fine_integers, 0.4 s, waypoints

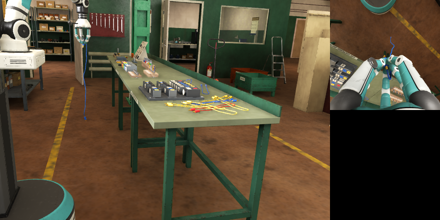R 387 415 1177, 0 0 -100, 30 95 0, 10, tips 0 -7 147, 11 -1 145, 6 15 150, -7 15 150, -11 -2 147. Base. Camera 419 -1627 1259, 26 93 -26, 97 -26 4
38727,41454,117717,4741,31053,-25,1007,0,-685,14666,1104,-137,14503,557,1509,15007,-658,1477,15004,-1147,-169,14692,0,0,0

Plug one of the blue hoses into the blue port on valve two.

38699,41467,123313,4743,31055,-30,0,0,1160,13387,719,-262,14355,-276,63,14164,310,109,14157,-701,-343,14524,-4,-2,0
